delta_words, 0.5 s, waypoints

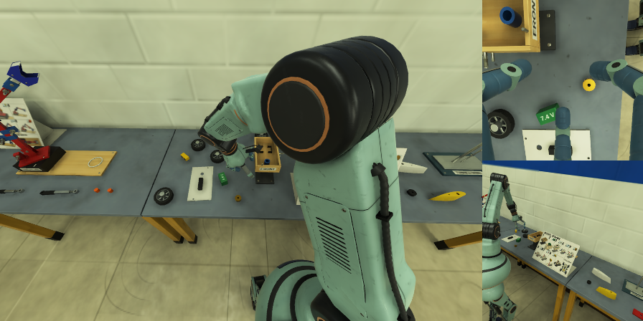R 23 544 396, 40 91 13, -48 33 -81, 65, tips 0 -43 146, 33 20 146, -34 20 146. Base. Camera 767, 0 78 62, 100 0 0

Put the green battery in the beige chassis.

R left 102 down 81 away 67 tipaway 1 cw 26 tipleft 20 open 5t500500501i504502501m497502501 B500500500
